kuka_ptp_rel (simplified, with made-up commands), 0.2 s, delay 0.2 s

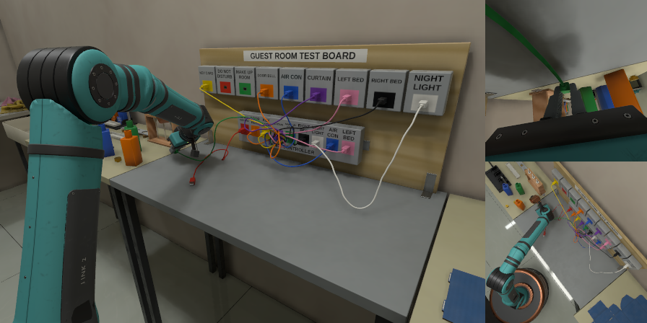R joints -45 19 96 58 52 -93, 550 700 40, -21 74 -64, -96 -27 1, 16. Camera 208 -393 446, 47 79 -39, 85 -53 -5

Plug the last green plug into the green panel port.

PTP_REL {A1 -0.69, A2 -2.87, A3 -0.08, A4 -5.80, A5 -4.87, A6 11.45}
GRIP(0.0)
